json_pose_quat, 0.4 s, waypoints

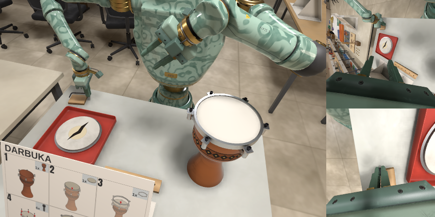R 254 -384 43, 1 1 -100, 97 23 1, 5. L 410 -23 409, -1 -71 -71, -1 71 -71, 40. Base. Camera 895 110 732, -68 -12 -72, -23 97 5
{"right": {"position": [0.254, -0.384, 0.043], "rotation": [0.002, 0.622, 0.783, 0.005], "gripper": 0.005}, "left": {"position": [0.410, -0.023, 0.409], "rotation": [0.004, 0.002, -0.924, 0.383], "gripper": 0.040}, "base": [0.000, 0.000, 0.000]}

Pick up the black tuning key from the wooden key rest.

{"right": {"position": [0.277, -0.353, 0.103], "rotation": [-0.014, 0.424, 0.904, 0.042], "gripper": 0.000}, "left": {"position": [0.411, -0.022, 0.409]}}
